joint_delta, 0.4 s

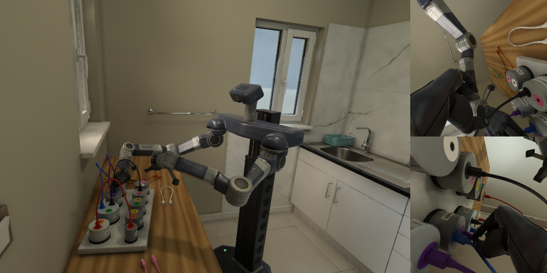R joints 44 67 -57 53 108 -67 -135, 687 -245 951, 81 23 -54, -28 96 0, 0, tips 12 40 123, 17 50 125, 6 44 70, -10 40 62, -21 40 56. L joints 9 80 -71 65 124 -56 -128, 532 -178 1042, 49 -74 -47, 83 55 0, 15, tips 17 -25 107, 17 -68 108, 7 -44 74, -10 -40 66, -21 -39 59. Torso joints 518. Base. Camera 982 810 1504, -61 -75 -26, -79 61 6

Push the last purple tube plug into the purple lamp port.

R496500502483501495491500t503497501i499503500m500500500r500501501l500500501 L497501501495501498499501t500501500i500500500m500500500r500500500l500500499 B500500500
